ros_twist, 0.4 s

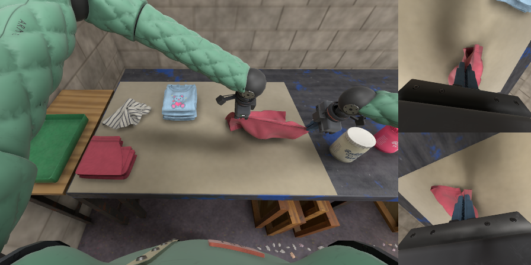R 597 -464 965, 29 9 -95, -95 12 -28, 3. L 637 -162 1000, 30 0 -96, 95 -10 30, 3. Base. Head 0 52. Camera 137 -7 1522, 62 0 -79, 0 -100 0

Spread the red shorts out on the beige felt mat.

right_twist: {linear: {x: -0.097, y: 0.053, z: -0.063}, angular: {x: -0.04, y: -0.09, z: -0.07}}
right_gripper: {position: 0.005}
left_twist: {linear: {x: -0.077, y: 0.050, z: -0.092}, angular: {x: 0.02, y: -0.08, z: -0.05}}
left_gripper: {position: 0.005}
cmd_vel: {linear: {x: 0.000, y: 0.000}, angular: {z: 0.000}}
head: {pan: 0.00, tilt: 0.00}
